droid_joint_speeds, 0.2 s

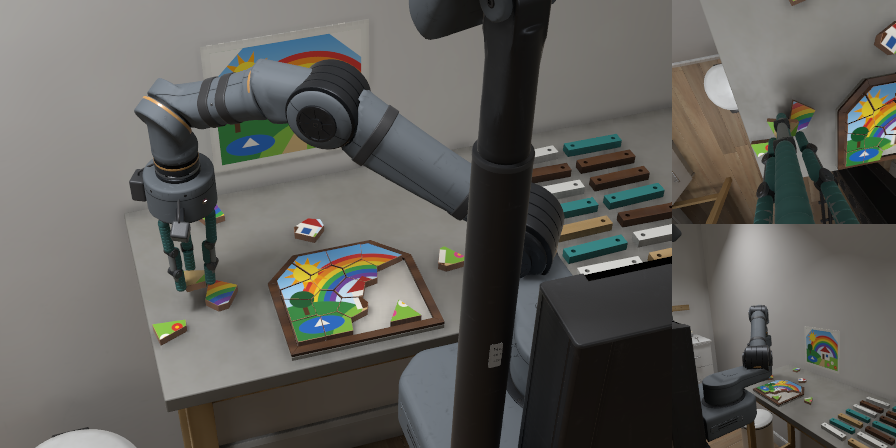R joints -3 -52 53 60 -23 79 0, 493 399 844, 1 0 -100, 54 -84 0, 36. Torso joints 675. Base. Camera -728 488 1947, 74 -19 -64, -27 -96 -2

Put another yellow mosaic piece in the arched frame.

[0.64, -0.70, -0.32, 0.67, 0.19, -0.47, 1.83, 1.00, 0.000, 0.000, 0.000, 0.00]
